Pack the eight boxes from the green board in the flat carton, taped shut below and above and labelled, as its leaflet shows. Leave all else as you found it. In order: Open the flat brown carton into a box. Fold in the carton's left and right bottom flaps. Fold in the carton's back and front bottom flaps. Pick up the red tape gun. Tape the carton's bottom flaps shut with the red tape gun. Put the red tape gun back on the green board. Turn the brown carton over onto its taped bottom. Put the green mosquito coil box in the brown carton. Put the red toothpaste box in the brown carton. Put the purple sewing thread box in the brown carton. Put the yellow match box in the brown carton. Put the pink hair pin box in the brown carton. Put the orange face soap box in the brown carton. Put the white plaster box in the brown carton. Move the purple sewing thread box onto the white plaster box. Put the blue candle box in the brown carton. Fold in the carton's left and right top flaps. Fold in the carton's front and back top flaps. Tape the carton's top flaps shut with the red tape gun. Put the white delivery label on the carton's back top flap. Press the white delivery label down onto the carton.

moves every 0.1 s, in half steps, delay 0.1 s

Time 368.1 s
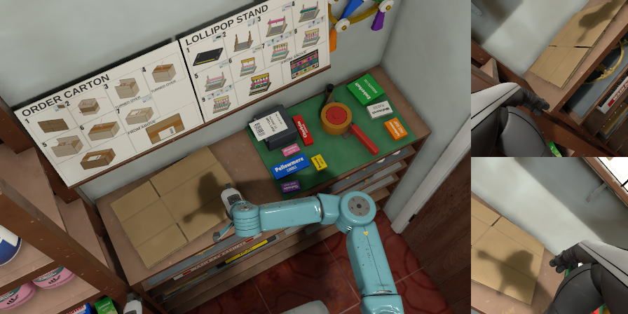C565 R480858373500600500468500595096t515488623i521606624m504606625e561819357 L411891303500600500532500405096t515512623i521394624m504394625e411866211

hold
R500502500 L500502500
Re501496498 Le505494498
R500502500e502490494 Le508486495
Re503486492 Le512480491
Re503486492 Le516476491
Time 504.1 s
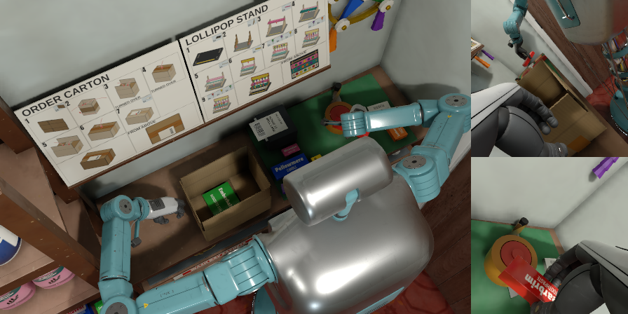C565 R575879452501600498542502591027t515525624i521567625m504568625e636822431 L435862370506600503413507452024t515473624i521434625m504434625e420810291

R373460462495444502500e414508537
R377456455495442502500e414502532
R380454450495440502500e414494528
R384452445495438502500e414488524
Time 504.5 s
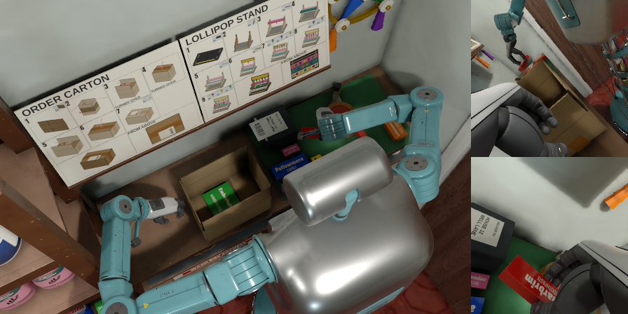C565 R551872445502600495508505600027t515525624i521567625m504568625e617824439 L435862370506600503413507452024t515473624i521434625m504434625e419810291

R386452442496436503500e414484519
R384454437496434503500e412482514
R384458437495434502500e409480507
R384466437496432500500e408480500
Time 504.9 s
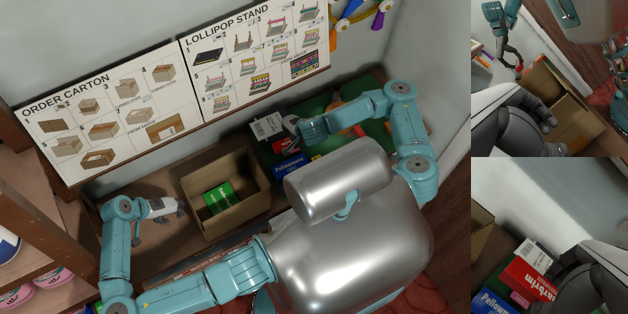C565 R523861431505600494456508590027t515525624i521567625m504568625e598821443 L435862370506600503413507452024t515473624i521434625m504434625e420810291

R384474437496432498500e407482493
R386486437497432496500e408482487
R390504439497430496500e414492479
R402534441497430496500e428506474
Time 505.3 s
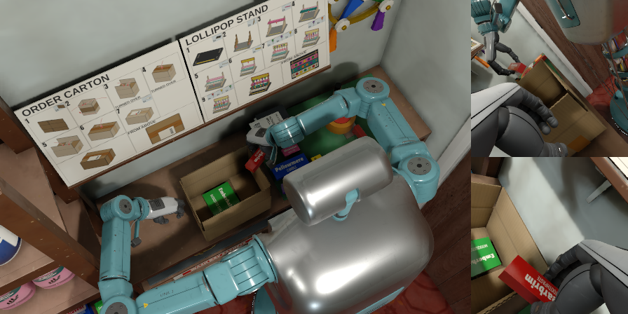C565 R499855417510599495419512557027t515525624i521567625m504568625e577817441 L434862370506600503413507452024t515473624i521434625m504434625e420810291

R416562444496432498500e441520470
R439590453496432498500
R457610465496432498500
R468616479499432497500
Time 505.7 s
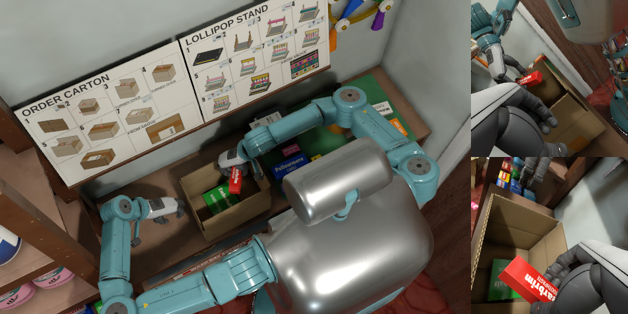C565 R481866405515599500402515509027t515525624i521567625m504568625e563820435 L434862370506600503413507452024t515473624i521434625m504434625e419810291

R472610493499434497500
R477604502499442497500
R482598504500452500500
R492580503502472501500
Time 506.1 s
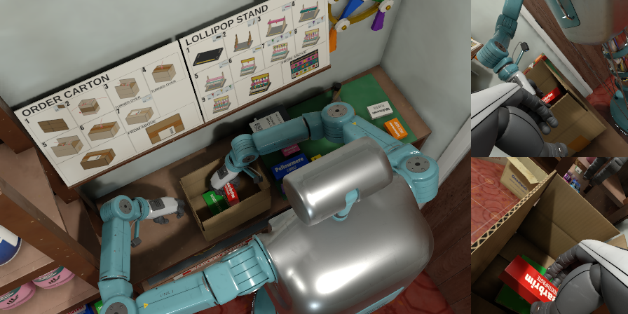C565 R475887403517598506407518468027t515525624i521567625m504568625e557828427 L434862370506600503413507452024t515473624i521434625m504434625e419810291

R499558502502488501500t501508498i500494498m500498499
R501532503t500503500i500498500m500499500
R500512500t500499500i500501500m500501500
Rt500499500i500502500
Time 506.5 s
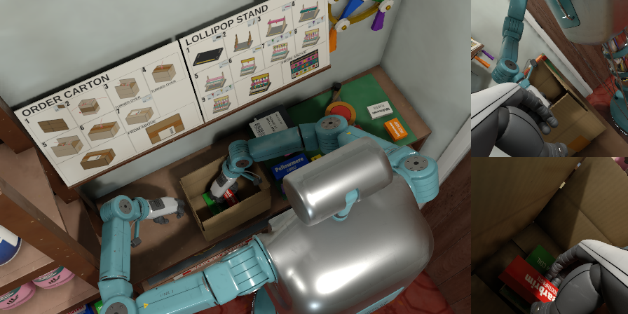C565 R473902403516598509414518452028t515525624i521567625m504568625e554834421 L434862370506600503413507452024t515473624i521434625m504434625e420810291

R500500500t500498500i500502500m500502500
Rt500498500i500502500m500503500
Rt500495500i500506500m500505500
hold
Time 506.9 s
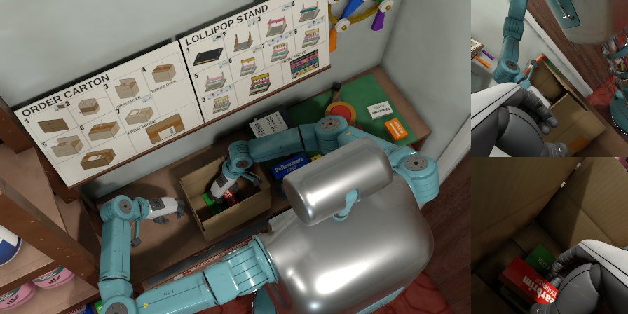C565 R473903403516598509414518452033t515522625i521569626m504570625e554834421 L434862370506600503413507452024t515473624i521434625m504434625e419810291

Rt500498500
hold
R500484500500502500500
R502454501500506500500
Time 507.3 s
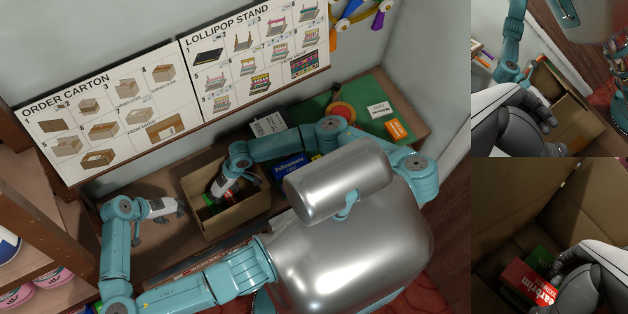C565 R473903403516598509414518452041t515519624i521575626m504574625e554834421 L434862370506600503413507452024t515473624i521434625m504434625e419810291

R513426505497522501500t500497500i500502500m500503500e526466542
R531410509495544504500
R544404511495558506500i500502500
R546404512495564506500
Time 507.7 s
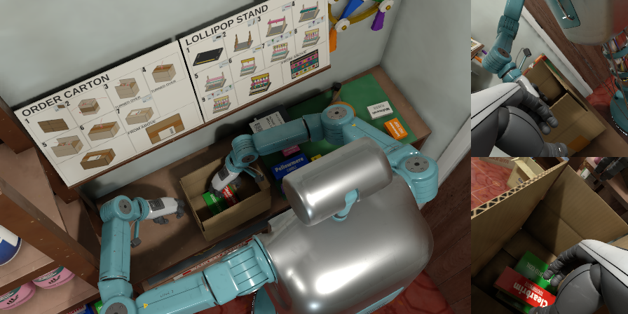C565 R476889404515599505407516467044t515517624i521576626m504576625e560828429 L434862370506600503413507452024t515473624i521434625m504434625e419810291

R546410512495566504500
R546416510495566504500
R554424514496566507500
R562434518498566508500
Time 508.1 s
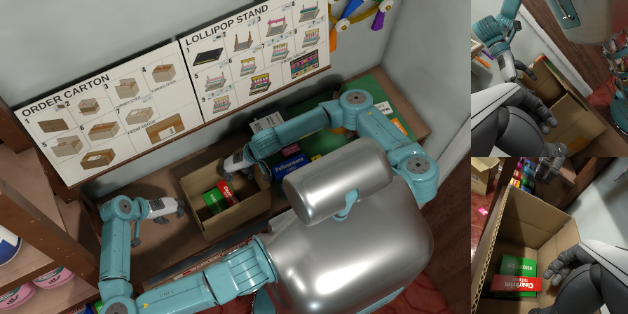C565 R486869407510599496401511513046t515516624i521577626m504577625e571824437 L434862370506600503413507452024t515473624i521434625m504434625e419810291

R574452522501566507500
R587472527501566507500
R588508525502566505500e554516505
R579552520502564505500
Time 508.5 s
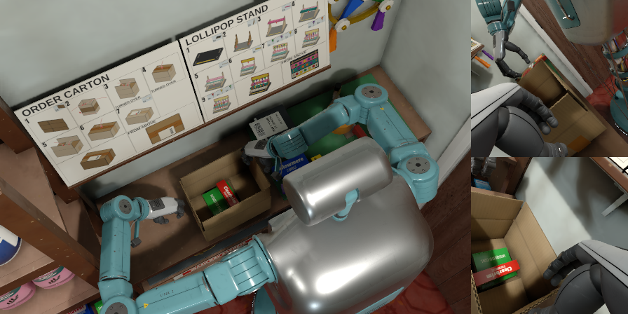C565 R501859411500600493418504557046t515516624i521577626m504577625e582823441 L434862370506600503413507452024t515473624i521434625m504434625e419810291

R567590509503560504500
R556614500503556504500
R549622491503552504500e522576457
R548622489504548502500e523568455
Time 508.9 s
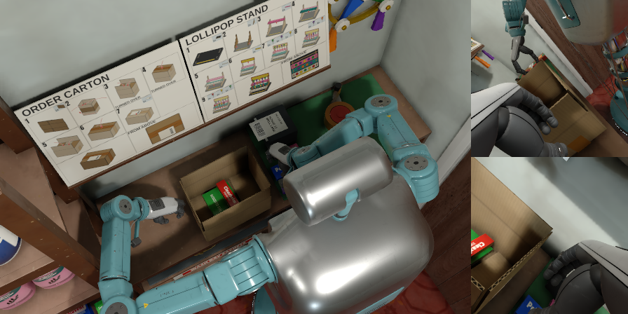C565 R514871414494600496447501585046t515516624i521577626m504577625e591835436 L435862370506600503413507452024t515473624i521434625m504434625e419810291

R544608489504536502500e524556458
R536586491504522502500e524540470
R523556494502510501500e518522482
R510526498
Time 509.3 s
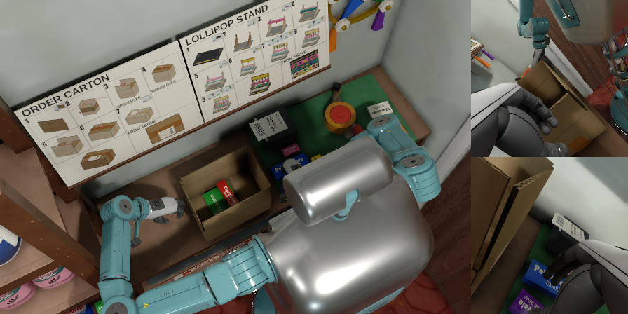C565 R525897412491600501476497597046t515516624i521577626m504577625e596847428 L435862370506600503413507452024t515473624i521434625m504434625e419810291

hold
R500500500
hold
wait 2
R500516500
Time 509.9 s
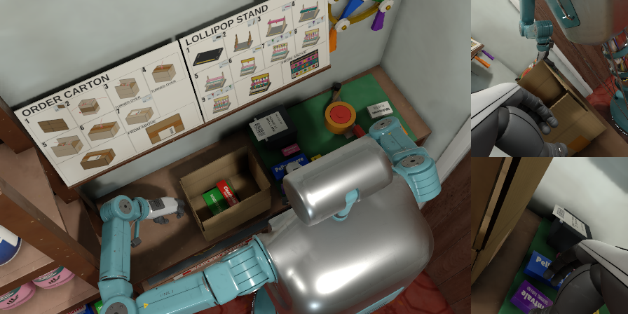C565 R526900412491600501477497597046t515516624i521577626m504577625e597848427 L434862370506600503413507452024t515473624i521434625m504434625e419810291

R500532500t500504500i500497500m500497500
R501536498t500509500i500491500m500492500
R500530500t500503500i500499500m500499500
R500520500t501506499i500496499m500498500
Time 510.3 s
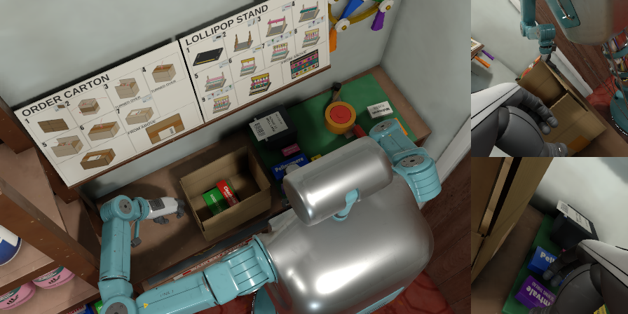C565 R526905412491600501477497597040t515519625i521574626m504574625e598849426 L434862370506600503413507452024t515473624i521434625m504434625e419810291

R500508500t500503500i500496500m500496500
Rt500504500m500495500
R500502500t500503500i500496500m500495500
Rt500501500i500499500m500500499
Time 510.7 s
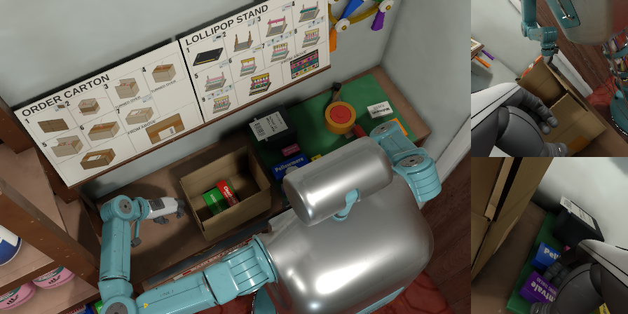C565 R526908412491600501477497597031t515524624i521570625m504571625e598850425 L434862370506600503413507452024t515473624i521434625m504434625e419810291

R500496500t501506499i500497499m500499500
R500470500500498500500t501510497i500494498m500498499e496488512
R496438503500494500500t501511497i500493498e494476524
R481406515500480500500t501511497i500492498m500495498e493454539
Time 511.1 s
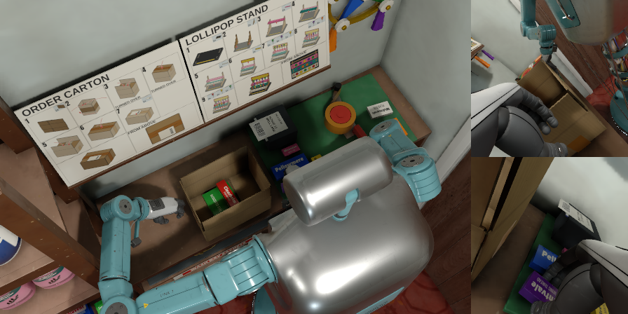C565 R526904412491600501476497597028t515526624i521569625m504569625e598849426 L434862370506600503413507452024t515473624i521434625m504434625e419810291

R467388526499464497500m500496499e494434551
R457380532497452496500t501510498e497418555
R452378532496446498500e502410553
R455376527497440501500e508406547
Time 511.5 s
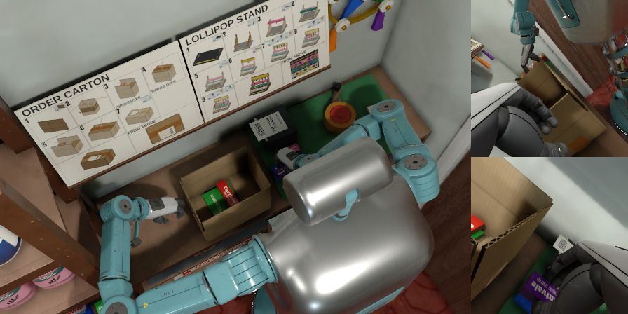C565 R519880417493600497450499587027t515526624i521568625m504569625e597837435 L434862370506600503413507452024t515473624i521434625m504434625e420809291

R454380515499436502500e505410538
R439404492499436502500
R421436471499438502500
R402476455501436503500
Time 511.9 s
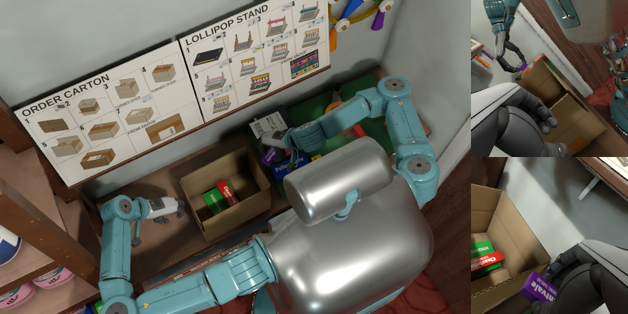C565 R507858418494600493417499556027t515526624i521568625m504569625e596819444 L435862370506600503413507452024t515473624i521434625m504434625e419810291

R392512447501434503500
R397550447500434500500e415512481
R404576451500434500500e420520473
R414594456499436502500e423530465
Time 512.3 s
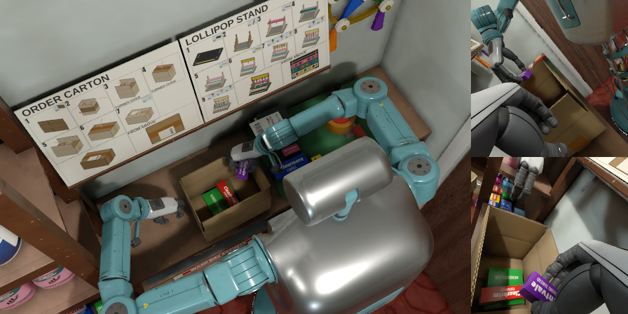C565 R486862407498600491401499510027t515526624i522568625m504569625e579817442 L434862370506600503413507452024t515473624i521434625m504434625e419810291

R422606458499440502500
R428612461499444502500
R432610461501448503500
R447604467501458503500
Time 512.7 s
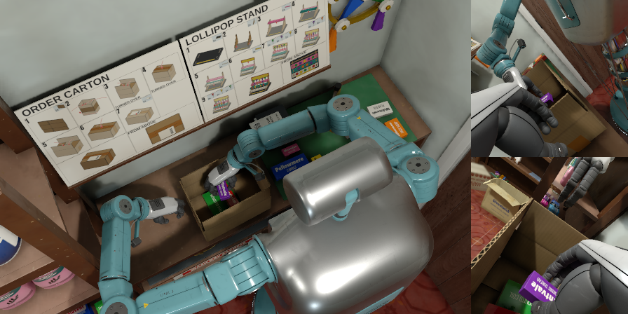C565 R469883399501600490405498468027t515526624i522568625m504569625e562824432 L434862370506600503413507452024t515473624i521434625m504434625e419810291

R464594473502472501500
R486576484500486500500
R498556495t501508498i499494499m500497499
R502532501502498501500t500503500i500498500m500499500
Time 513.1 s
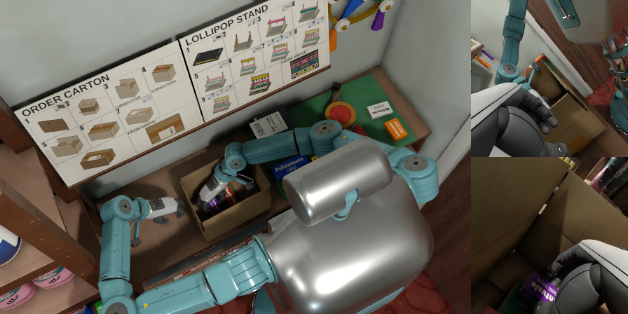C565 R462901394502599490413497451027t515526624i521568625m504569625e550834418 L434862370506600503413507452024t515473624i521434625m504434625e419810291

R500514500t500499500i500501500m500501500
R501504498t500499500i500501500m500502500
Rt500499500i500502500m500503500
Rt500498500i500503500m500503500
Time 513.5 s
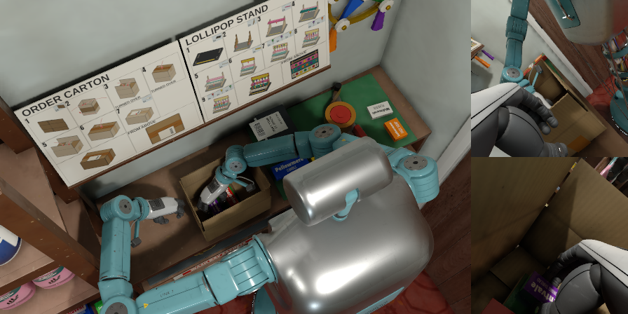C565 R463904394501600491413497451031t515524624i521569625m504570625e550836416 L434862370506600503413507452024t515473624i521434625m504434625e419810291

Rt500496500i500505500m500504500
Ri500503500
Rt500497500i500502500
Ri500501500
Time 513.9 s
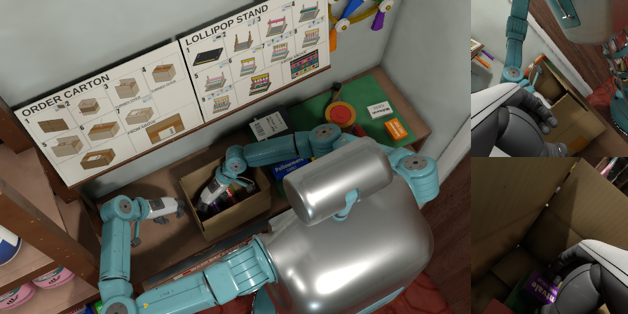C565 R463904394501600491413497451039t515520624i521574625m504574625e550836416 L434862370506600503413507452024t515473624i521434625m504434625e419810291

hold
Rt500499500
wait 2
R504466502500504500500
R510430507498508499500t500497500i500503500m500503500e520462548
R532404525498522499500t500491500i500508500m500509500
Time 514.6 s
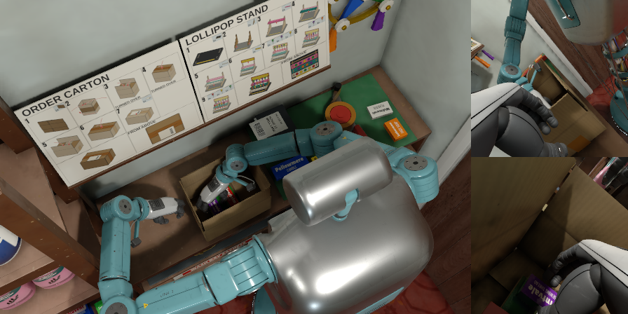C565 R463899394501600491412497453040t515519624i521574625m504575625e551835417 L434862370506600503413507452024t515473624i521434625m504434625e419810291

R555394542497540496500t500487500i500513500m500513500
R573390546496552498500
R580390541496560498500
R585394541495564497500
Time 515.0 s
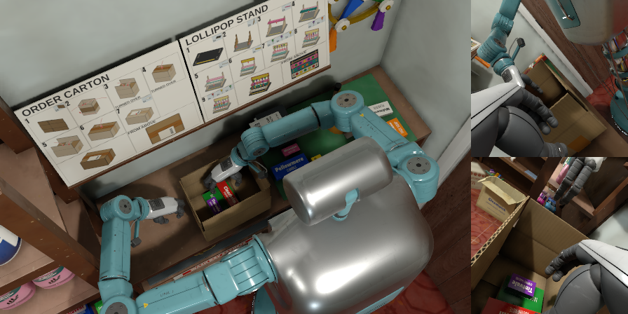C565 R475877403499599490402497481065t515507624i521587625m504587625e564822435 L434862371506600503413507452024t515473624i521434625m504434625e419810291

R591404546494566499500
R606432556496564500500
R619466563496564500500
R623512563496560500500
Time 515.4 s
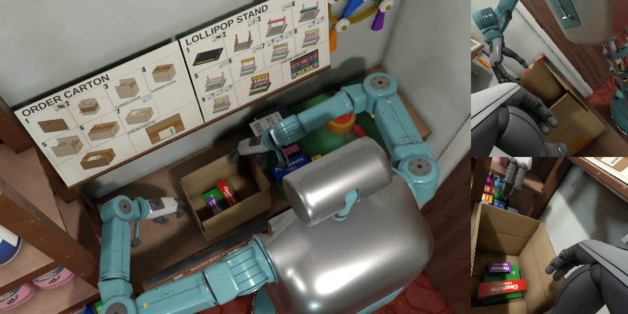C565 R496859414493599489404496528067t515506624i521588625m504588625e586815444 L434862370506600503413507452024t515473624i521434625m504434625e419810291

R619550558496556500500
R606580552495552497500e608540474
R596596545496550498500e591540466
R595602537498548499500e585540460
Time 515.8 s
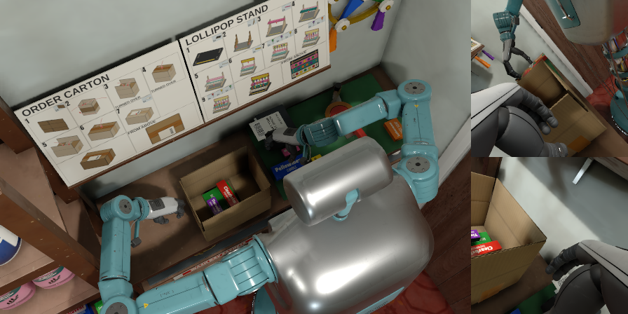C565 R517868425488599489420497560067t515506624i521588625m504588625e611821441 L435862370506600503413507452024t515473624i521434625m504434625e420810291

R598600532498546499500
R604594526498544499500
R604586521500542500500
R589570514502530501500
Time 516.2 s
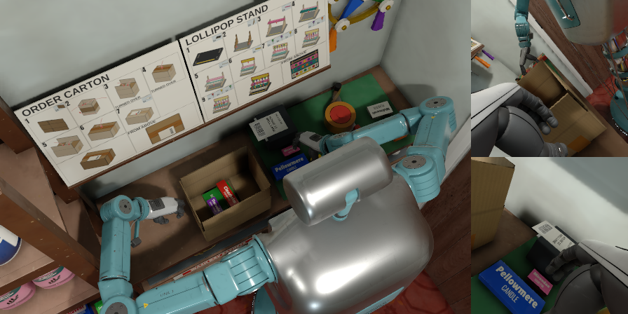C565 R540891433485599492449499586067t515506624i521588625m504588625e629828432 L434862370506600503413507452024t515473624i521434625m504434625e420810291

R567554509502516501500
R538530506500506500500
R513510502
hold
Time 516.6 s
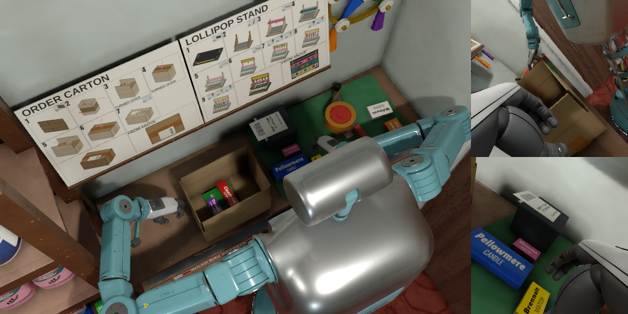C565 R552900435483598495458498591067t515506624i521588625m504588625e639829425 L435862370506600503413507452024t515473624i521434625m504434625e420810291

hold
hold
R500516500
R500532500t500504500i500497500m500497500e490510502
R500536500t500506500i500491500m500492500
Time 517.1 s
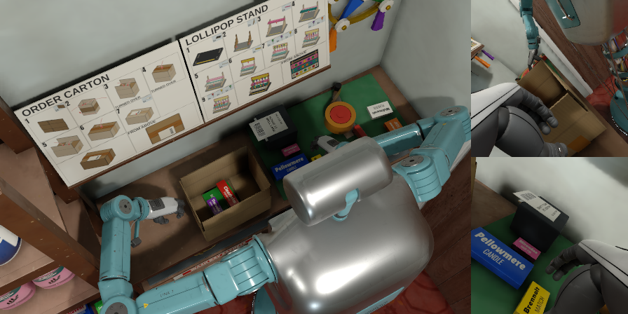C565 R552901435483598495458498591067t515506624i521588625m504588625e639829425 L434862370506600503413507452024t515473624i521434625m504434625e419810291

R500530500t500506500i500489500m500489500
R501520498t500505500i500495500m500495500
R500508500t500504500i500497500m500496500
R500502500500502500500t500499500m500500501
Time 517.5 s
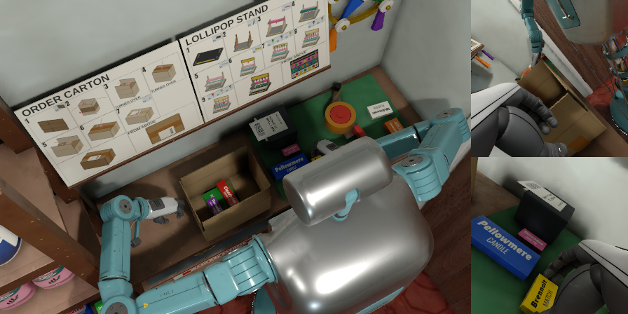C565 R552908435484598495458498591052t515512624i521579625m504579625e637832425 L434862370506600503413507452024t515473624i521434625m504434625e419810291

R500502500t501504500i500496500m500498500
Rt501509499i500494499m500497499
R500496500t501513499i499493499m500496499
R496470500500496500500t501511499
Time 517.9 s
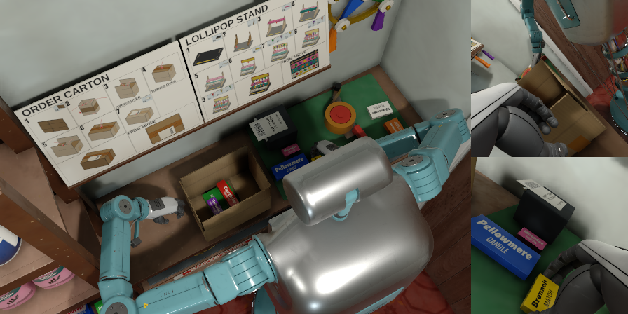C565 R552908435483598495459498591050t515512624i521577625m504578626e637832425 L434862370506600503413507452024t515473624i521434625m504434625e419810291

R487440498500490500500t501513499i499492499m500495499
R460420491496474498500i500491499
R429412482495458497500t500512499e465464543
R410410474495448497500i500492499
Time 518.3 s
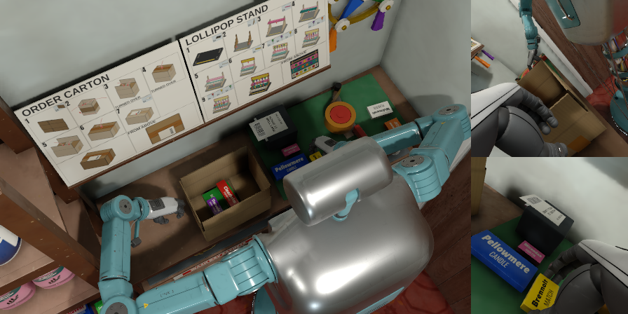C565 R549897434485599493451499587048t515514624i521577625m504577625e638828427 L435862370506600503413507452024t515473624i521434625m504434625e419810291

R408410469495446497500t500511499i500493499
R412408462496446498500t500510499i500494499m500497499
R417408456496450498500t500509499
R420408450496452498500e416452542
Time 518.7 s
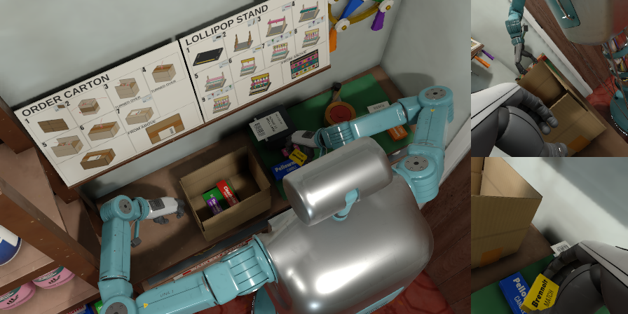C565 R532880428490598485425502566048t515514624i521576625m504577625e624821437 L434862370506600503413507452024t515473624i521434625m504434625e419810291

R420408446499452497500m500497500e407446538
R412422439499450497500e392452528
R403442435498448495500
R395480429498446495500
